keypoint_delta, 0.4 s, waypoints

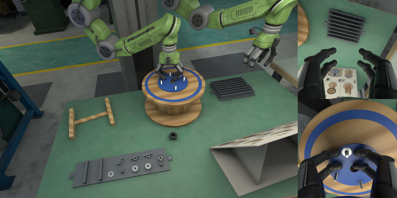R 58 499 673, 0 100 0, 98 0 -21, 28, tips 18 -23 130, 18 21 130, -18 20 130, -18 -20 130. L 454 450 665, -1 100 1, 94 1 34, 55, tips 18 36 147, 18 -36 147, -18 -36 147, -18 36 147. Base. Camera 660, -6 68 73, 100 9 0

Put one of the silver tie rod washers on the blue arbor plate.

R500475495496500501504500499t500500501i500502501m500500499r500499501 L500500500503499501495499498t500500500m500500500r500500500 B500501500
